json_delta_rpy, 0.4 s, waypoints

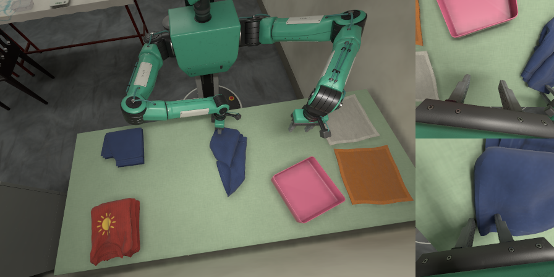R 451 12 15, 10 -3 -99, 97 -23 11, 38. L 619 317 236, 0 0 -100, -17 -99 0, 55. Base. Camera 916 -62 947, -41 0 -91, 14 99 -6

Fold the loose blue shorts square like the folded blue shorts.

{"right": {"position": {"x": 6.5, "y": -1.5, "z": -2.1}, "rotation": {"roll": -0.5, "pitch": -2.1, "yaw": 0.2}, "grip": 0.28}, "left": {"position": {"x": 0.6, "y": 0.0, "z": -0.6}}}
